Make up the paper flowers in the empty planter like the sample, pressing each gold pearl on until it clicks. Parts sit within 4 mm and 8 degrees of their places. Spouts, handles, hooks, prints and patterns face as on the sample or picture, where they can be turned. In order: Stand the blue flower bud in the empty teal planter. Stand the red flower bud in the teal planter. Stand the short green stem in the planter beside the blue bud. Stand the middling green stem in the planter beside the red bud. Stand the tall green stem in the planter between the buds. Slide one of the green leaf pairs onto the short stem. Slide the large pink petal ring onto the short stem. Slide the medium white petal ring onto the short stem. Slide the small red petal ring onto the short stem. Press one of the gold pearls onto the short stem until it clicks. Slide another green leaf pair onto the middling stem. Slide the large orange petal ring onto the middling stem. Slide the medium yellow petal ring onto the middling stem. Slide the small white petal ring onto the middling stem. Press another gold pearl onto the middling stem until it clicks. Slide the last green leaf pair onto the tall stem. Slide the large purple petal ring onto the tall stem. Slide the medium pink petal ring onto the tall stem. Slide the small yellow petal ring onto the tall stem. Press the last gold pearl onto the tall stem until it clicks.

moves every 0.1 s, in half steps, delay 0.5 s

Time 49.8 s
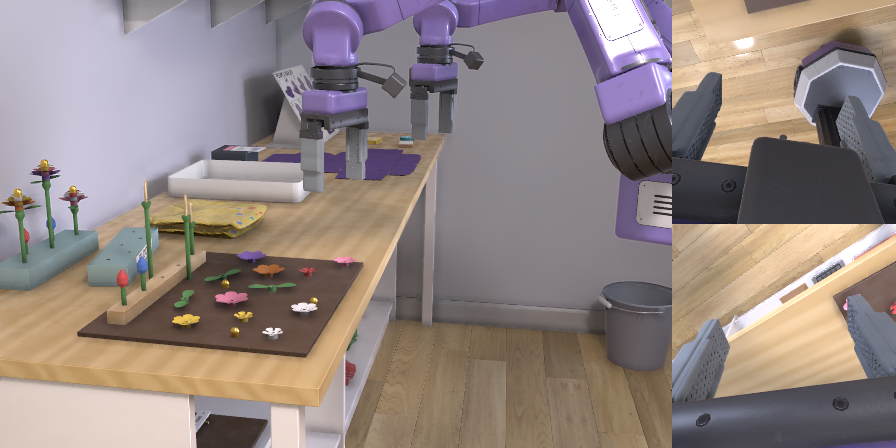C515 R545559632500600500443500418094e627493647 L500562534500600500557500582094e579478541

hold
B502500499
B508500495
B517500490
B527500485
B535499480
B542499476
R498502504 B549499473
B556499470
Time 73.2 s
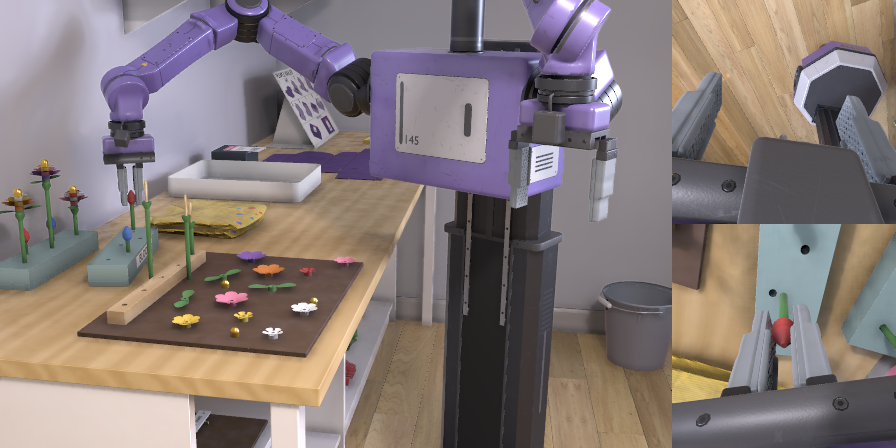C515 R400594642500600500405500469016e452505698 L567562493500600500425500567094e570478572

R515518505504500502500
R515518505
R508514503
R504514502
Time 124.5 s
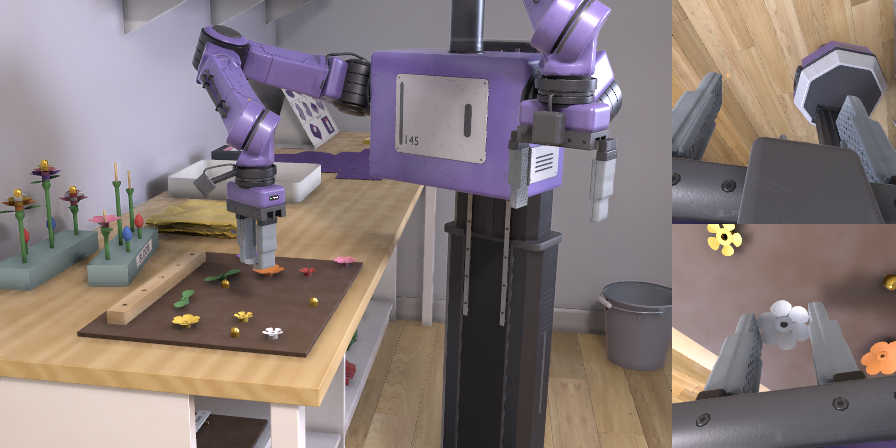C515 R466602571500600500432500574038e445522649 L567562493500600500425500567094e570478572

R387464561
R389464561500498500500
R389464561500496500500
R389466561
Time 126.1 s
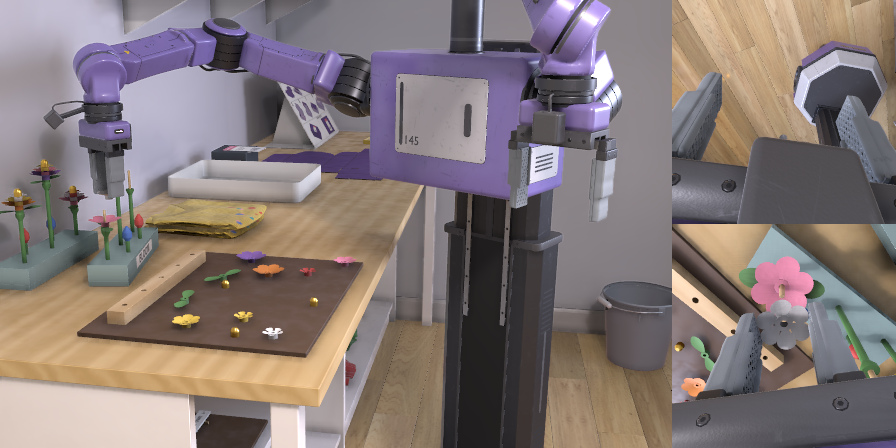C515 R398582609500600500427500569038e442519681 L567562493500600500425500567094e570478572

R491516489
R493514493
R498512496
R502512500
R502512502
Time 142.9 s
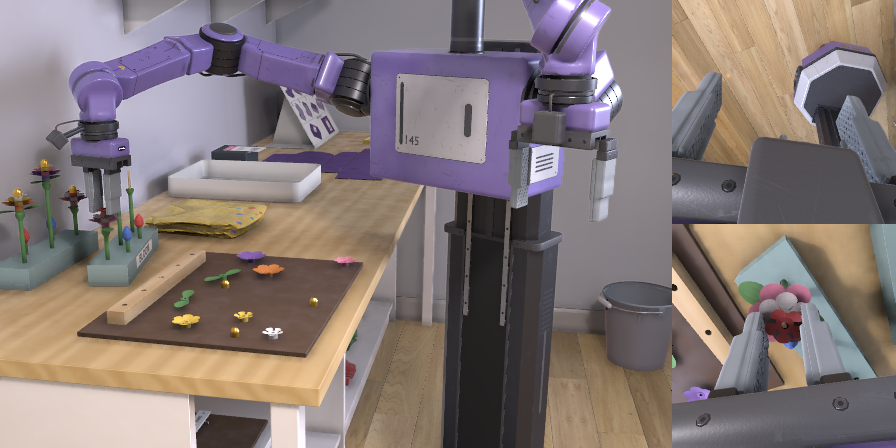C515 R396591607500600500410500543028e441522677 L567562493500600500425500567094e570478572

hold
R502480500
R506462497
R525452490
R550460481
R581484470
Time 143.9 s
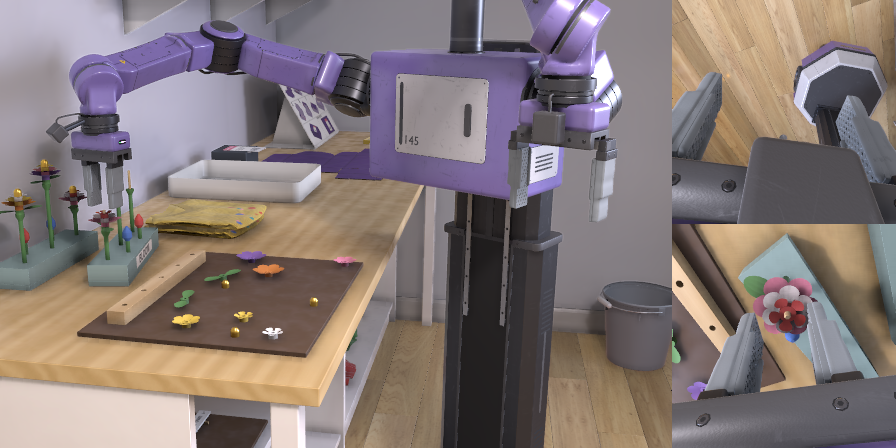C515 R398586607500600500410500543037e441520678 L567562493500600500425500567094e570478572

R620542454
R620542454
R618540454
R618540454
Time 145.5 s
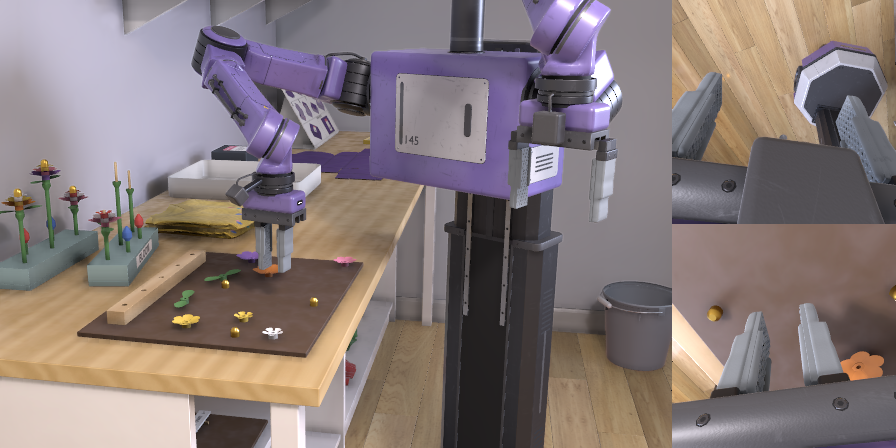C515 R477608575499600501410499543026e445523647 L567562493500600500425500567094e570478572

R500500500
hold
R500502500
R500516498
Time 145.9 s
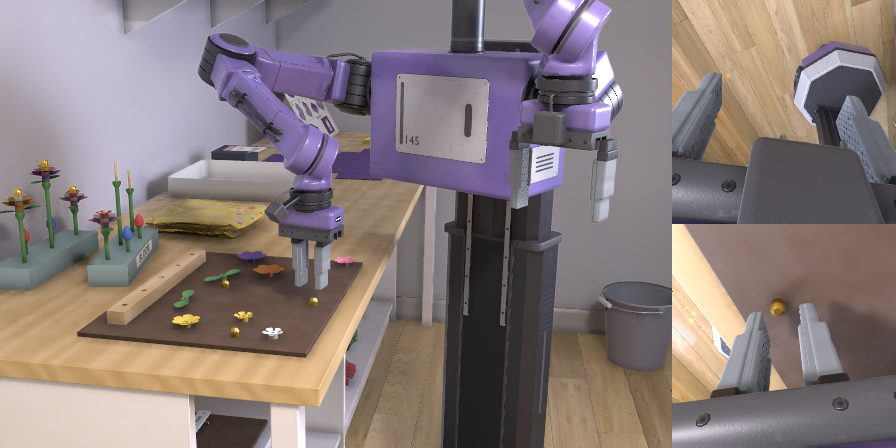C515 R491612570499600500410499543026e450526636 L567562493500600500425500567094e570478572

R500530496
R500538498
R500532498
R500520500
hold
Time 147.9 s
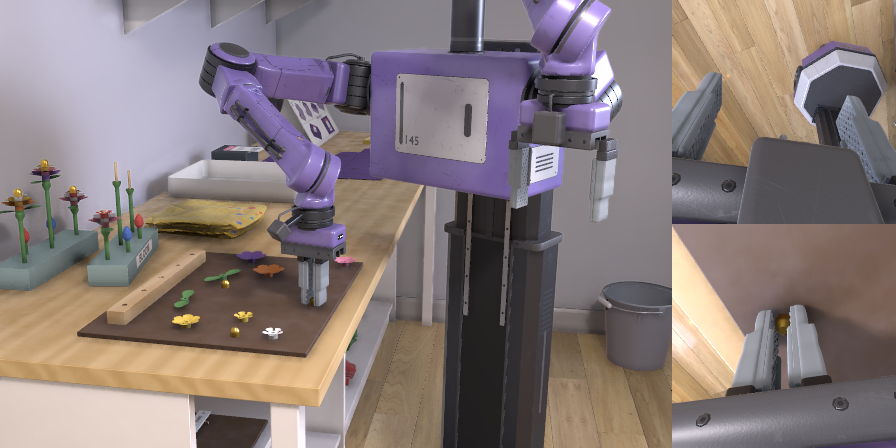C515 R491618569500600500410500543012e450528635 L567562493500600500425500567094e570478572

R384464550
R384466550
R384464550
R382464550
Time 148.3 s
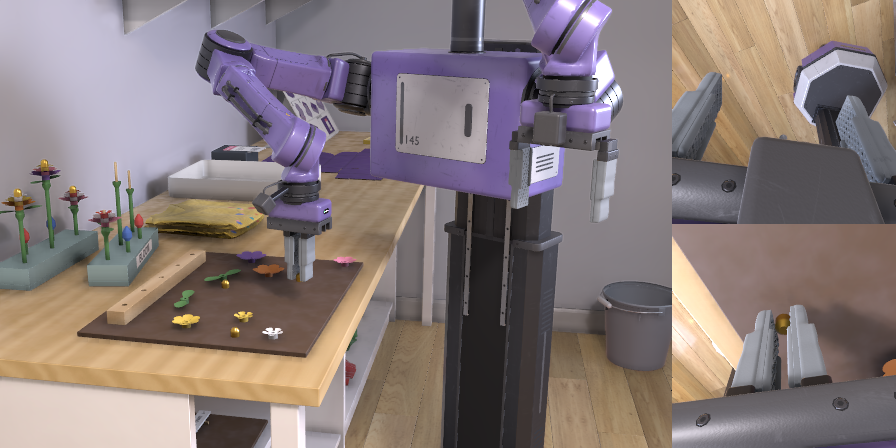C515 R481607574500600499410500543012e445523647 L567562493500600500425500567094e570478572

R382466550
R382466550
R382466550
R382464550
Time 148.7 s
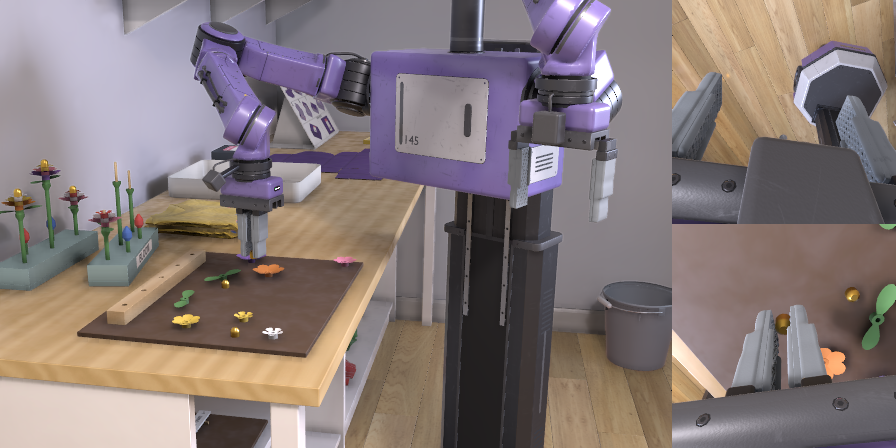C515 R463601582500600500410500543012e442521659 L567562493500600500425500567094e570478572

R382464548
R382464550
R382464548
R384470550
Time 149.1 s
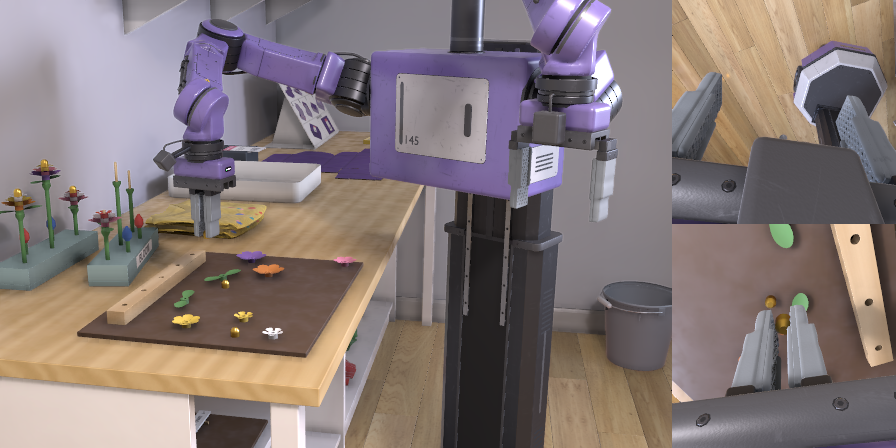C515 R442595591500600499410501543012e441520672 L567562493500600500425500567094e570478572

R390474545
R409484539
R434490527
R463498516
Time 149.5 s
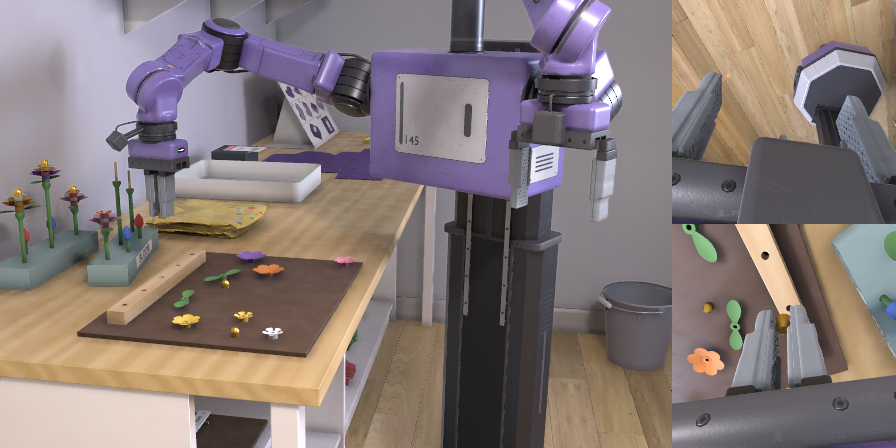C515 R421588600500600500410501543012e442519680 L567562493500600500425500567094e570478572

hold
hold
hold
R497506492
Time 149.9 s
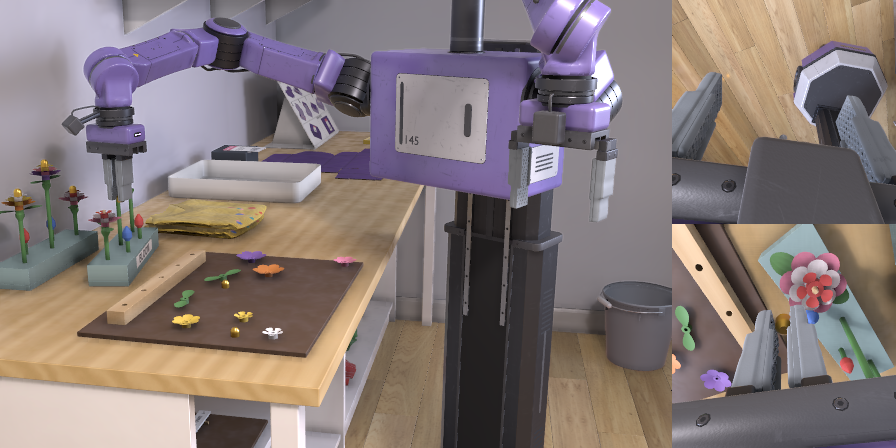C515 R402584608501600500410501543012e442519681 L567562493500600500425500567094e570478572

R495514486
R492518483
R494516484
R495514490
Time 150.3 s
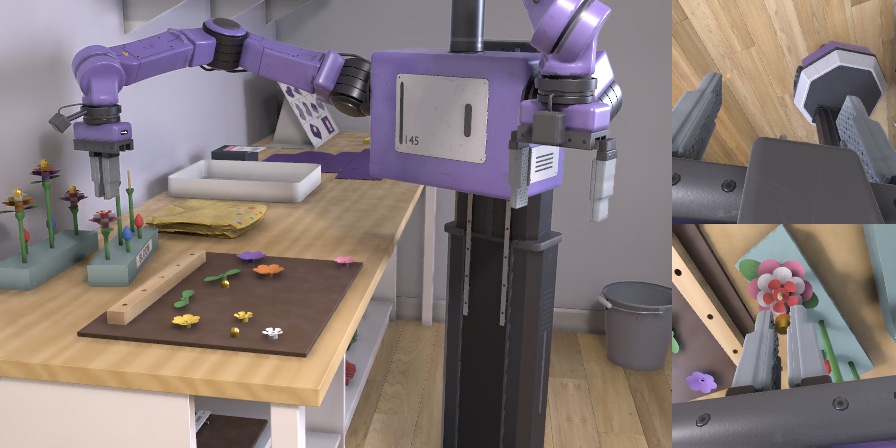C515 R397583610500600500410500543012e442519681 L567562493500600500425500567094e570478572

R500512496
R500510500
R500508500
R500506500
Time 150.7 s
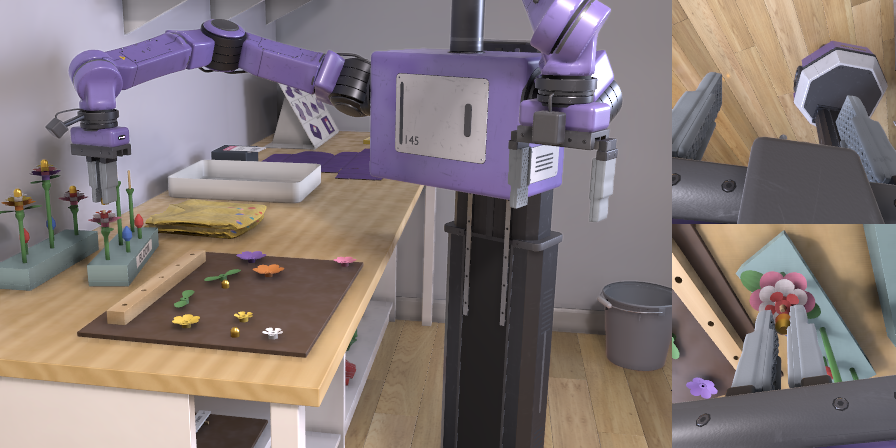C515 R396586608500600500410500543012e441520678 L567562493500600500425500567094e570478572

hold
hold
hold
R500506500
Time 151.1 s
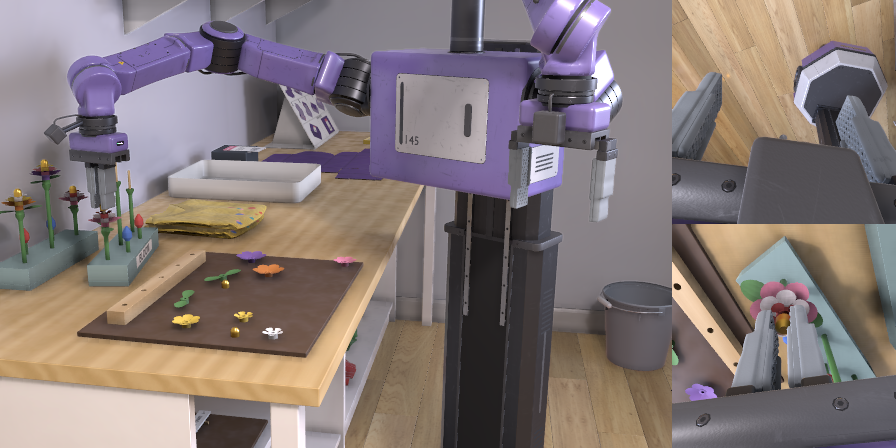C515 R396588607500600500410500543012e441521677 L567562493500600500425500567094e570478572

R500512500
R500516500
R500518500
R500520502
R498518502
hold
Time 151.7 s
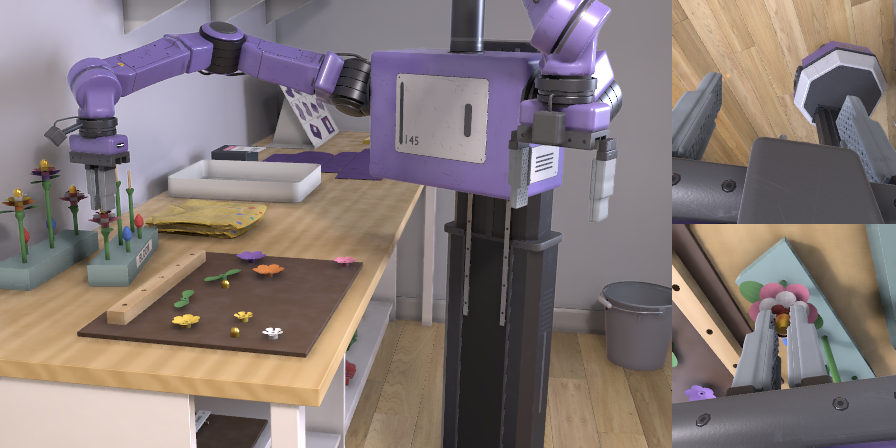C515 R396589607500600500410500543012e441521677 L567562493500600500425500567094e570478572

hold
R496506502
R498494502
R498496500
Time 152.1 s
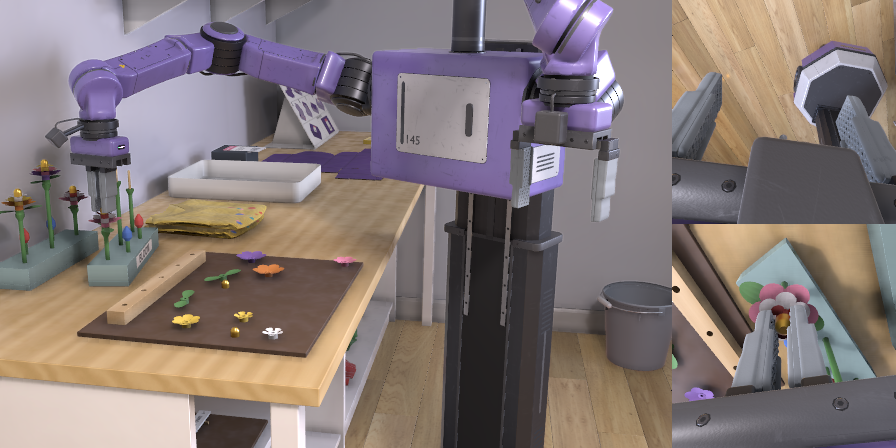C515 R396589607499600500410500543012e441522677 L568562493500600500425500567094e570478572

hold
R500500500
R502500500500500500512
R500500500
hold
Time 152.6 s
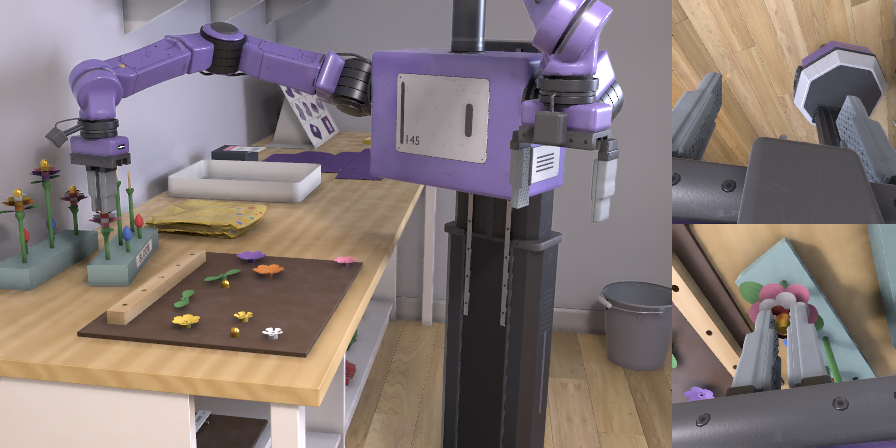C515 R396589607500600500410500543012e441521677 L568562493500600500425500567094e570478572

hold
hold
hold
R502482500
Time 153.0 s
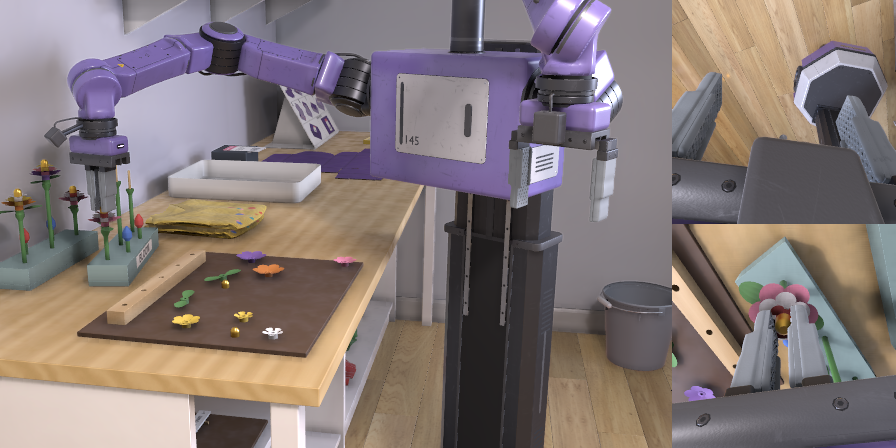C515 R396589607500600500410500543024e441521677 L567562493500600500425500567094e570478572

R506466499
R524454500500502500500
R546460501500506500500
R577484503500510500500
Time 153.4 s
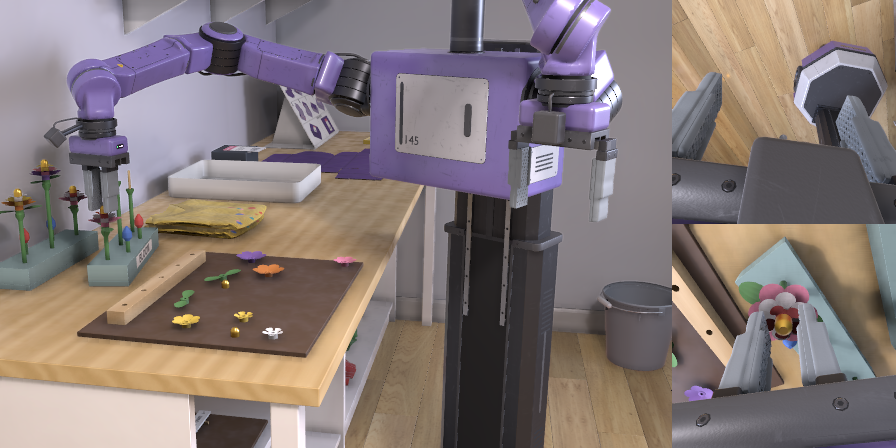C515 R396589607500600500410500543024e441521677 L567562493500600500425500567094e570478572

R599514502500514500507
R609544501500514500500
R608562499500514498500
R606572500500514498500
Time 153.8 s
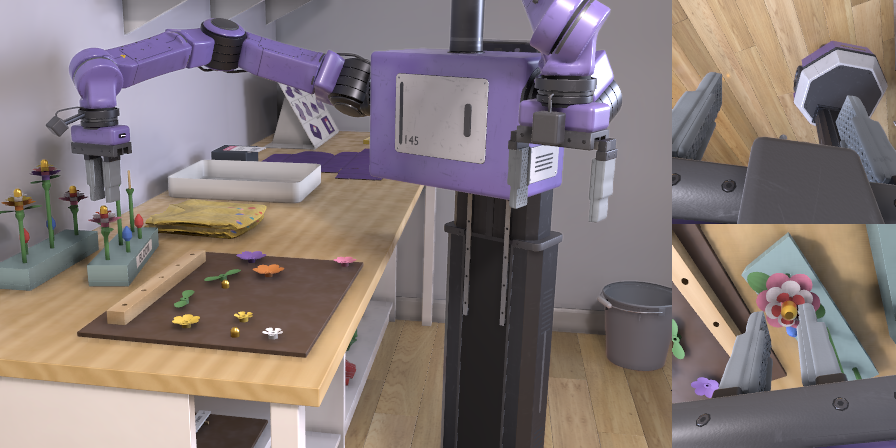C515 R399582607500600500410500544024e442519679 L567562493500600500425500567094e570478572

R606574500500514498500
R607574502500514500500
R605572502500514500500
R603572502500514498500
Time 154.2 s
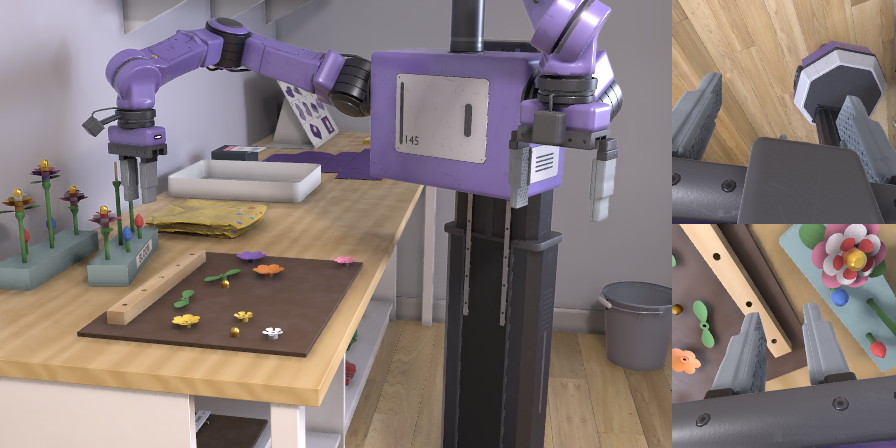C515 R415586607499600500414499551031e442519685 L567562493500600500425500567094e570478572

R597566501500514498500
R578554500500510498500
R556538501500508500500
R532522501
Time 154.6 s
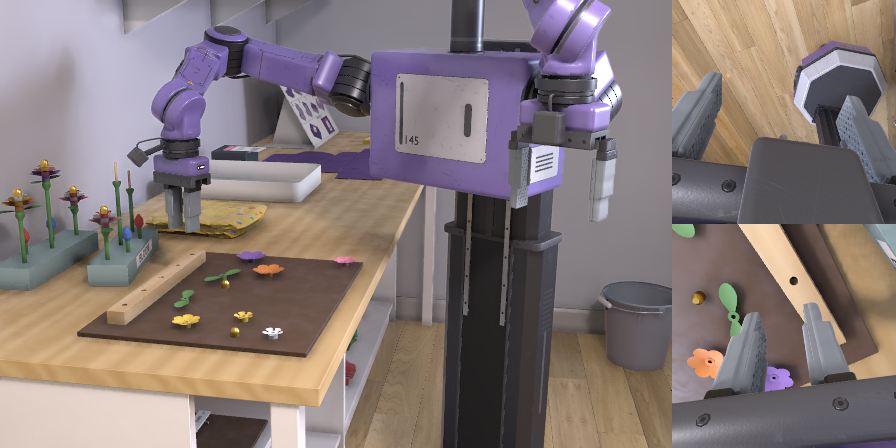C515 R434599607499600500419499558031e442523688 L567562493500600500425500567094e570478572

hold
hold
hold
R498514498
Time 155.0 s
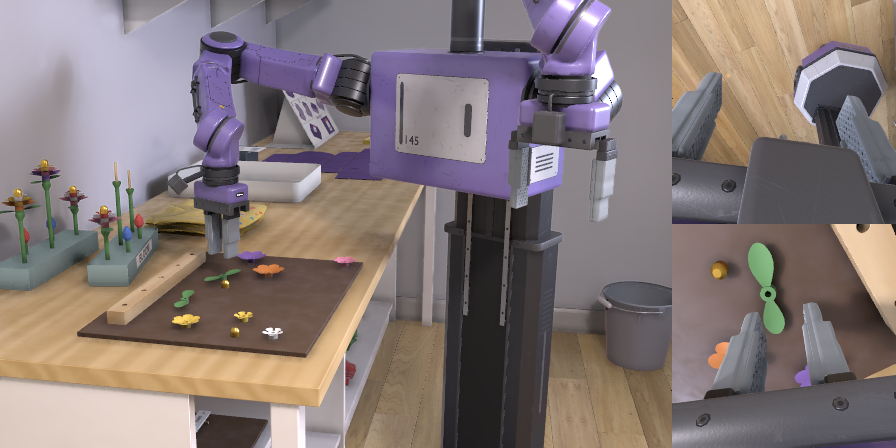C515 R451611607500600500423500564031e441526684 L567562493500600500425500567094e570478572

R498530498
R498538500
R500534500
R500520500
hold
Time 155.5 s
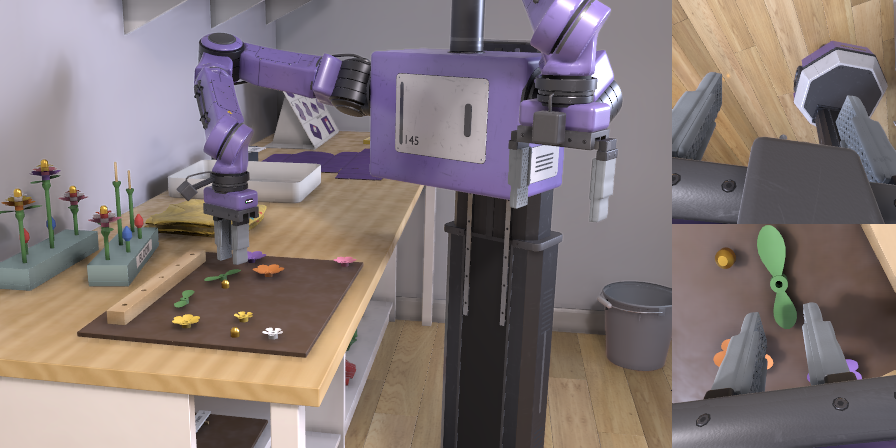C515 R453613607500600500424500565031e440527684 L567562493500600500425500567094e570478572

R500502500
hold
R500500500500500500486
hold
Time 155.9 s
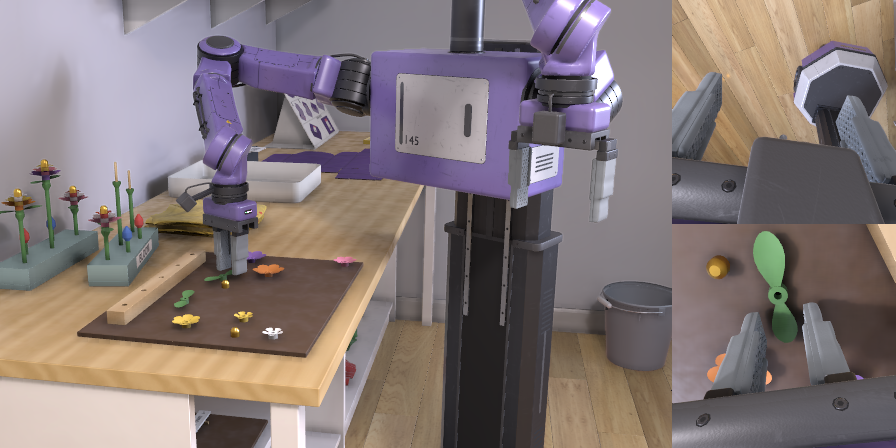C515 R453618607500600500424500565031e440529682 L567562493500600500425500567094e570478572

hold
hold
hold
hold
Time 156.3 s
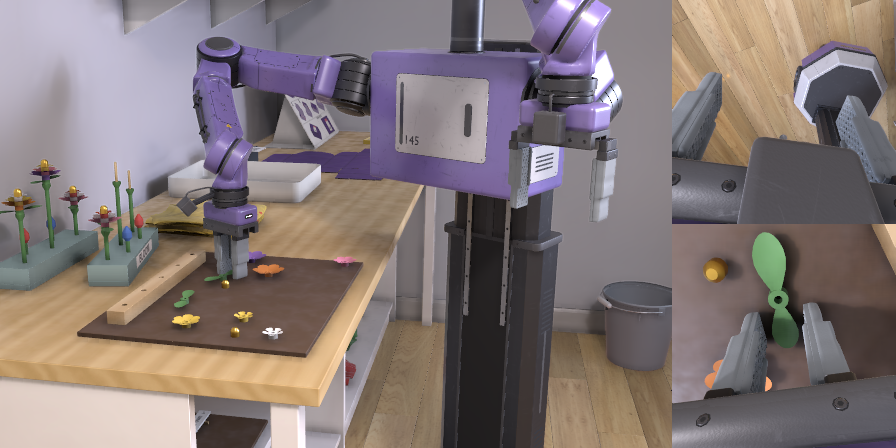C515 R453619607500600500424500565031e440529682 L567562493500600500425500567094e570478572

R500482500
R496464504
R484440518500498500500e508492543
R467428533
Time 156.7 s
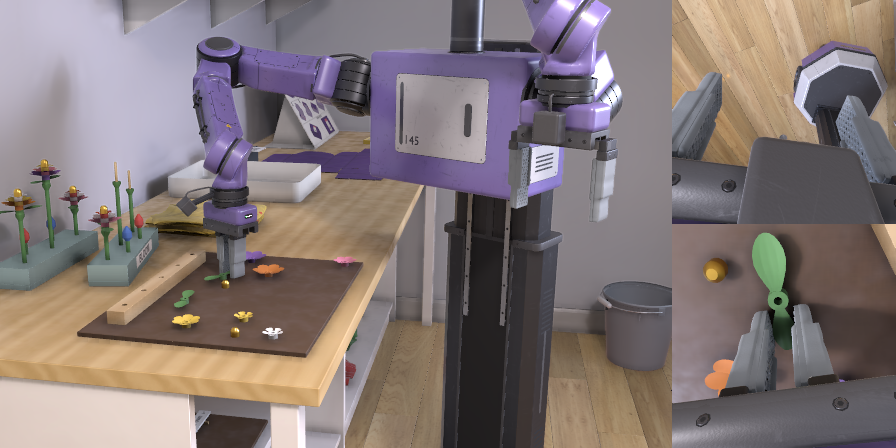C515 R453619607500600500424500565018e440529682 L567562493500600500425500567094e570478572

R447428553500496500500
R430436569500496500500
R421446578500494500500
R419448580502494500500
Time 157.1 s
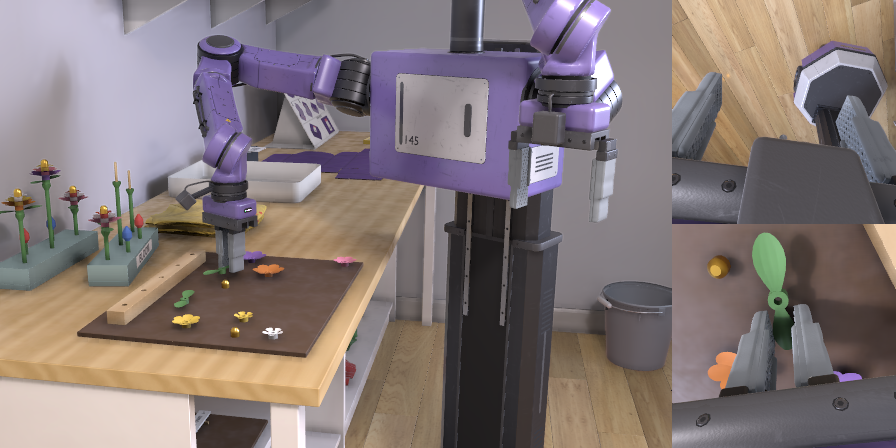C515 R452614608500600500424500565018e440528685 L567562493500600500425500567094e570478572

R419448580502494500500
R419448580502496500500
R419448580502496500500
R418448582502494500500
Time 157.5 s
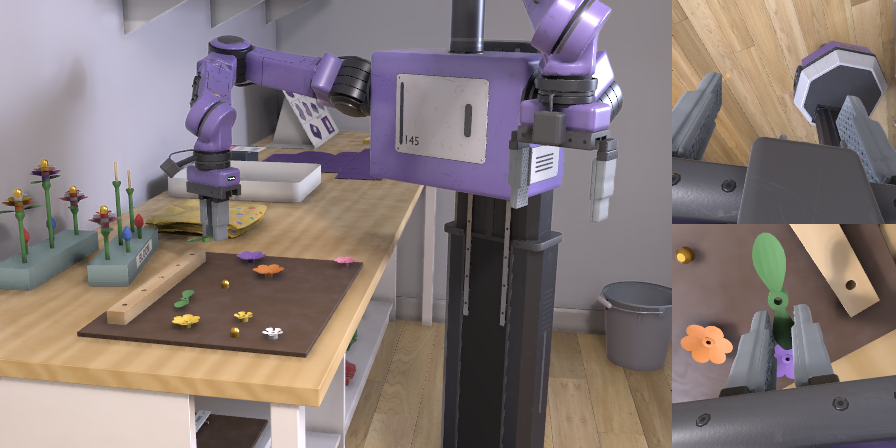C515 R441602618500600499422500563018e445530701 L567562493500600500425500567094e570478572

R417446580502494500500
R417446580502494500500
R421448578
R425452576502496502500
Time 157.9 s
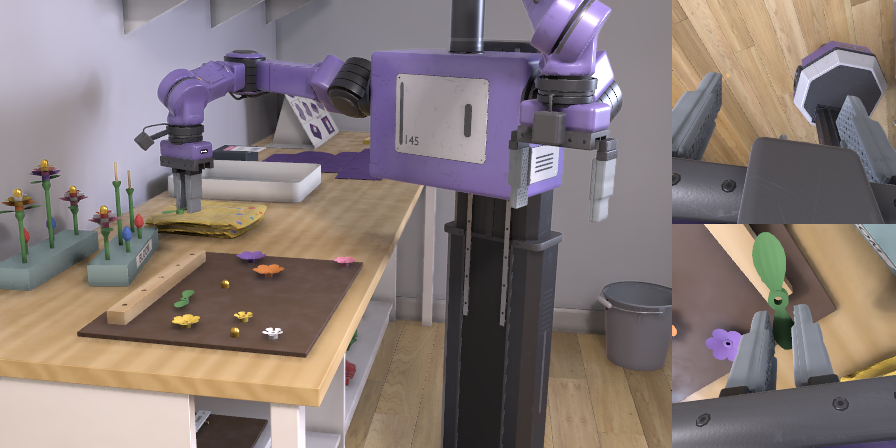C515 R428594631500600499420501561018e449536711 L567562493500600500425500567094e570478572

R440460562502496502500
R454470545
R474484525
hold
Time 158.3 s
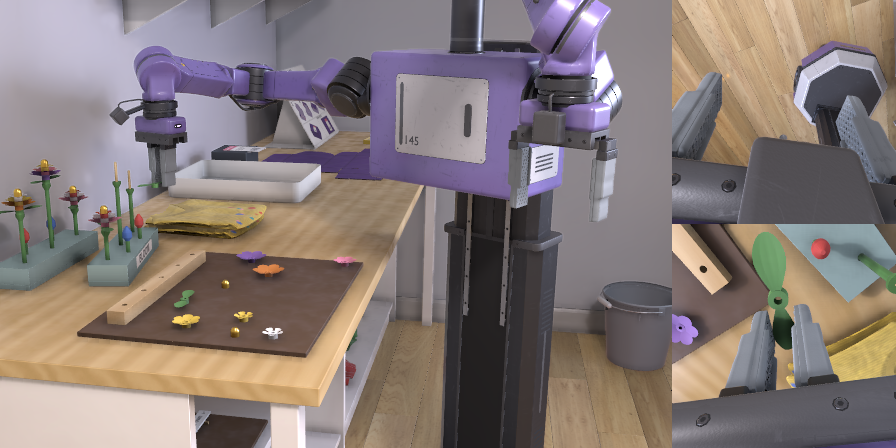C515 R412583647501600499418501557018e454544718 L567562493500600500425500567094e570478572

hold
hold
R489504507
R479506514500498500500
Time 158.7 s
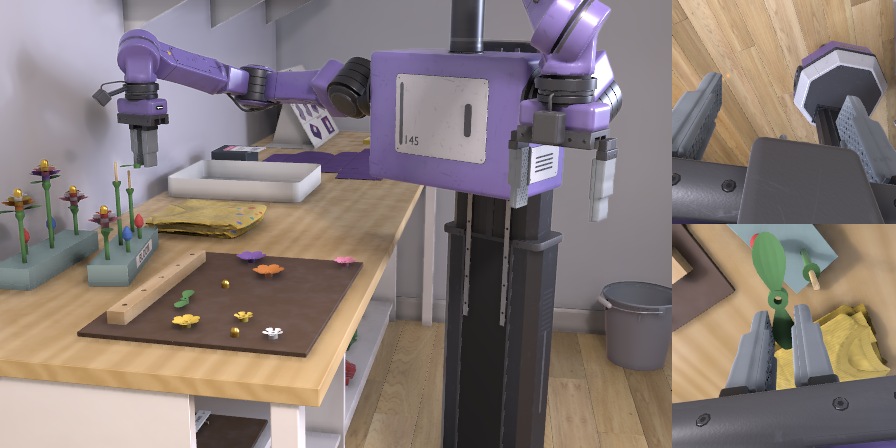C515 R404577656500600499417501556018e455545719 L567562493500600500425500567094e570478572

R475508516
R479508514500498500500
R487510509
R495512507
R500514502
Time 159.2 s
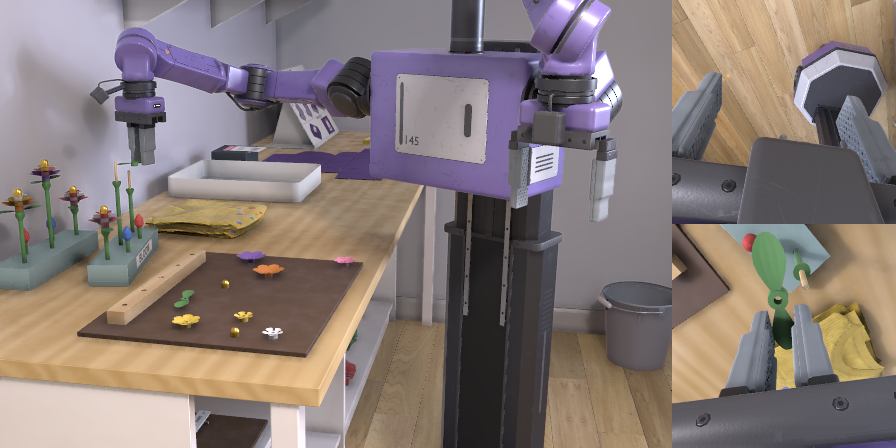C515 R403577656500600500417500556018e455544719 L567562493500600500425500567094e570478572

R502514502
R502510502
R502506502
hold
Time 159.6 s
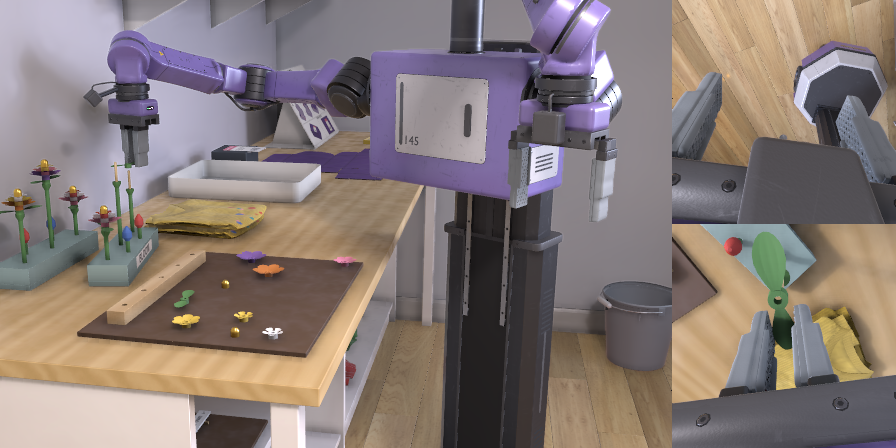C515 R399579659500600500416500555018e455544719 L567562493500600500425500567094e570478572

hold
hold
R500510500
R500522498
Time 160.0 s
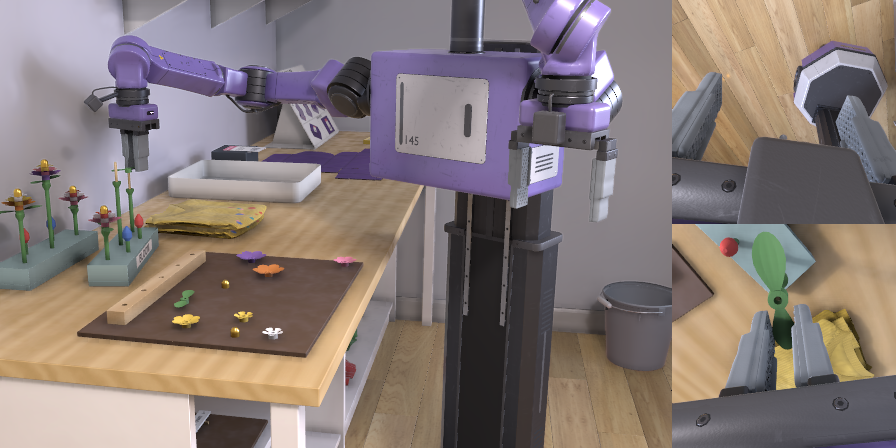C515 R399581660500600500416500555018e455545719 L567562493500600500425500567094e570478572

R500534498
R498536500
R500530500
R500522500
hold
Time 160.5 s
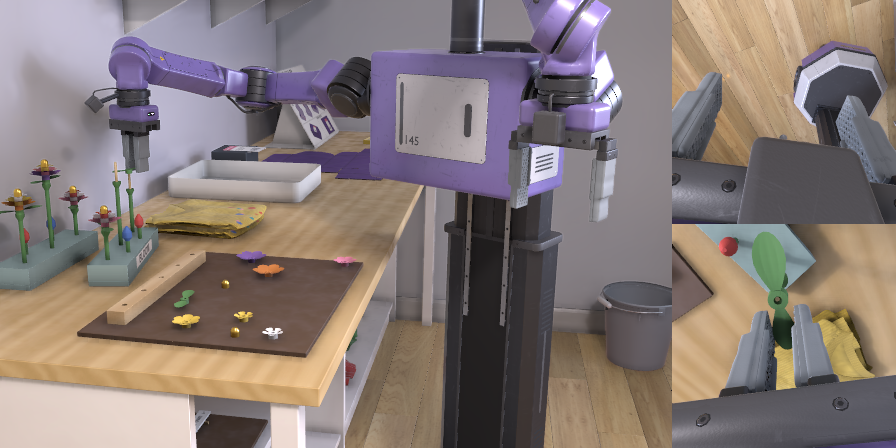C515 R399582660500600500416500555018e455546719 L567562493500600500425500567094e570478572

R500504500500500500510
hold
hold
hold
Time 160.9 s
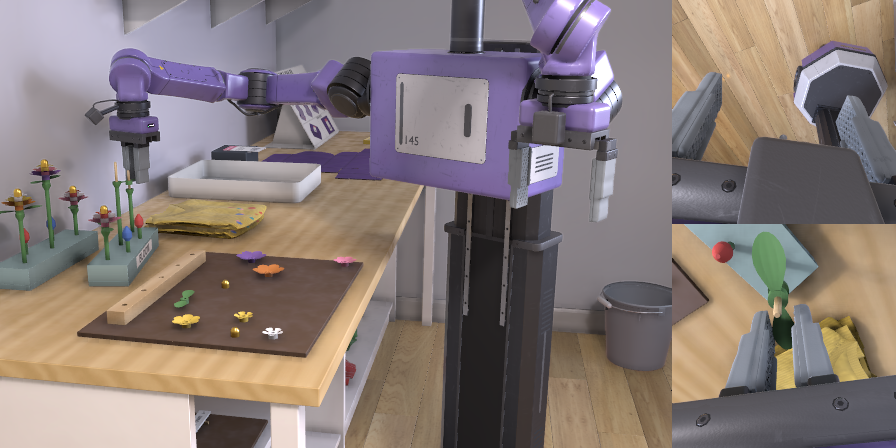C515 R399588660500600500417500555018e456547720 L567562493500600500425500567094e570478572

hold
hold
R500480500
R502460498
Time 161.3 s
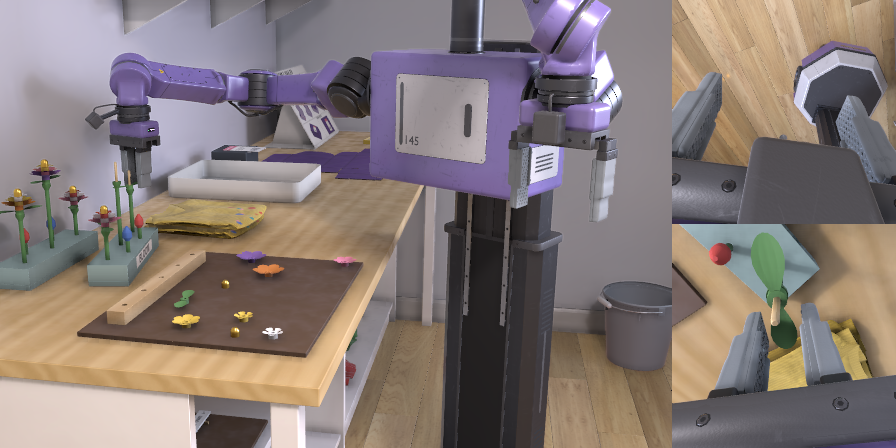C515 R399589659500600500417500555028e456547720 L567562493500600500425500567094e570478572

R504432496
R513418491500498500500
R536432474
R560462458500496500500
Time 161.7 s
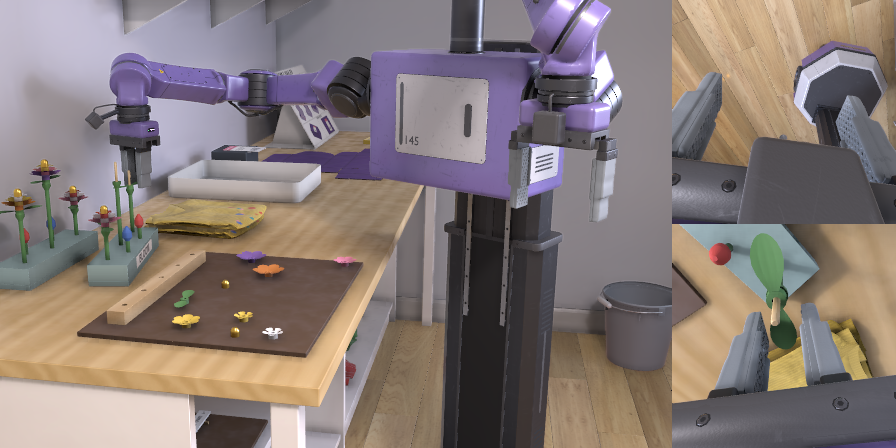C515 R399589659500600500416500555028e456547720 L567562493500600500425500567094e570478572

R583500442502496500500
R594524433500494500538
R598544430500494498500
R598554430500494498500
